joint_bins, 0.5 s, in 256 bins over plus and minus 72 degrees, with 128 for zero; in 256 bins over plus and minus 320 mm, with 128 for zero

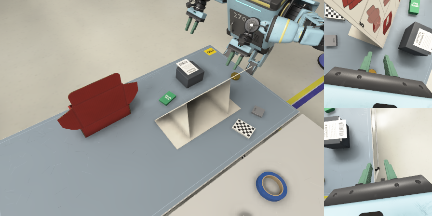R joints 129 48 -92 133 77 -88 84, 446 -179 152, 44 -2 -90, 1 -100 3, 34. L joints 134 44 -102 119 77 -80 77, 516 186 151, 44 3 -90, 2 -100 -3, 34. Torso joints 424. Base. Camera 1348 559 879, -41 -45 -80, -74 67 0

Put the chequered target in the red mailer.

128 128 128 128 128 128 128 80 128 128 128 128 128 128 128 78 128 130 155 129
